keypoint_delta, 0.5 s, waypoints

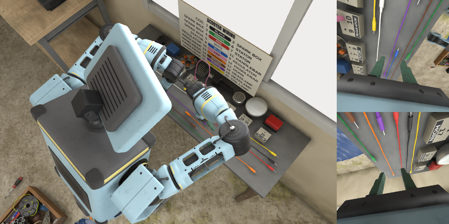R 125 1085 412, 45 77 -46, 71 0 70, 44. L -104 1093 642, -21 96 18, -66 0 -75, 44. Base. Camera 1189, -9 91 41, 100 10 0

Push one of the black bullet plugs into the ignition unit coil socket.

R500500500500500500500500500 L500500500500500500500500500 B500475500
